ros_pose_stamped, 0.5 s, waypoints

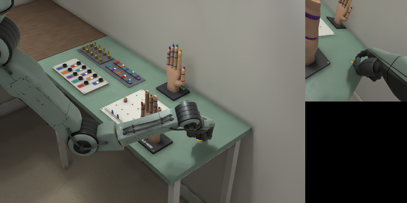R 669 -128 38, 0 0 -100, 84 54 0, 0, tips 41 93 114, 37 131 145, 7 48 77, -13 45 71. Base. Camera 75 -1067 1066, 32 73 -60, 91 -41 0
pose: {position: {x: 0.6687, y: -0.1279, z: 0.0376}, orientation: {x: 0.477, y: 0.879, z: -0.001, w: 0.002}}
gripper: {position: 0.0000}
thumb: {thumb_x: 0.0414, thumb_y: 0.0928, thumb_z: 0.1135}
index: {index_x: 0.0368, index_y: 0.1306, index_z: 0.1454}
middle: {middle_x: 0.0068, middle_y: 0.0482, middle_z: 0.0769}
ring: {ring_x: -0.0134, ring_y: 0.0451, ring_z: 0.0713}
base: {forward: 0.0000, left: 0.0000, turn_left: 0.000}

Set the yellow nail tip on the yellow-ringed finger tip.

pose: {position: {x: 0.7154, y: -0.0781, z: 0.0661}, orientation: {x: 0.330, y: 0.944, z: -0.001, w: 0.000}}
thumb: {thumb_x: 0.0421, thumb_y: 0.0930, thumb_z: 0.1135}
index: {index_x: 0.0367, index_y: 0.1312, index_z: 0.1455}
middle: {middle_x: 0.0069, middle_y: 0.0482, middle_z: 0.0768}
ring: {ring_x: -0.0133, ring_y: 0.0446, ring_z: 0.0717}
